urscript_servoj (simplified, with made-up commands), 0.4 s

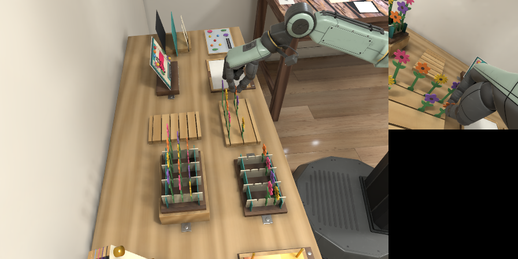R joints 0 -4 110 4 -63 -4, 573 31 91, 12 2 -99, 99 7 12, 0, tips 20 46 148, 23 62 150, 8 52 87, -13 49 78. Torso joints 740. Base. Camera 532 702 658, 18 -63 -75, -98 -21 -6
servoj([0.0034, -0.0726, 1.9264, 0.0653, -1.0940, -0.0763])
rq_move(255)
set_thumb([0.020, 0.046, 0.148])
set_index([0.023, 0.062, 0.150])
set_middle([0.008, 0.052, 0.087])
set_ring([-0.013, 0.049, 0.078])
set_torso([0.740])
set_base([0.000, 0.000, 0.0000])

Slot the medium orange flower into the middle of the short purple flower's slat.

servoj([-0.0094, -0.0715, 2.0432, 0.0525, -1.2101, -0.0555])
set_thumb([0.021, 0.061, 0.144])
set_index([0.025, 0.048, 0.144])
set_middle([0.008, 0.052, 0.081])
set_ring([-0.013, 0.049, 0.072])
